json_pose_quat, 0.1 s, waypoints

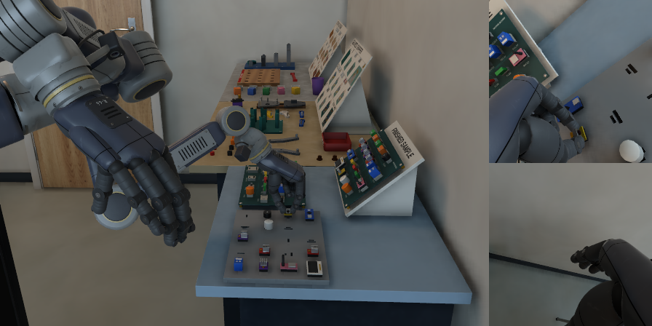R 370 -291 1098, 0 0 -100, 94 -34 0, 96, tips 15 -12 123, 21 106 124, 4 106 125, -13 107 122, -28 104 102. L 522 239 836, 5 0 -100, -100 -3 -5, 0, tips 15 -36 124, 16 -56 125, 7 -44 72, -10 -40 64, -21 -39 58. Base. Camera 546 -759 1355, -11 92 -38, 99 11 -3
{"right": {"position": [0.370, -0.291, 1.098], "rotation": [0.000, -0.819, -0.573, 0.001], "gripper": 0.096, "thumb": [0.015, -0.012, 0.123], "index": [0.021, 0.106, 0.124], "middle": [0.004, 0.106, 0.125], "ring": [-0.013, 0.107, 0.122], "little": [-0.028, 0.104, 0.102]}, "left": {"position": [0.522, 0.239, 0.836], "rotation": [0.016, -0.718, 0.695, -0.018], "gripper": 0.000, "thumb": [0.015, -0.036, 0.124], "index": [0.016, -0.056, 0.125], "middle": [0.007, -0.044, 0.072], "ring": [-0.010, -0.040, 0.064], "little": [-0.021, -0.039, 0.058]}, "base": [0.000, 0.000, 0.000]}

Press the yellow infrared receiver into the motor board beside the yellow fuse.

{"right": {"position": [0.369, -0.292, 1.098]}, "left": {"position": [0.522, 0.239, 0.849], "rotation": [0.012, -0.718, 0.695, -0.014], "thumb": [0.016, -0.047, 0.121], "index": [0.018, -0.045, 0.122], "middle": [0.007, -0.044, 0.069], "ring": [-0.010, -0.040, 0.061], "little": [-0.021, -0.040, 0.056]}}
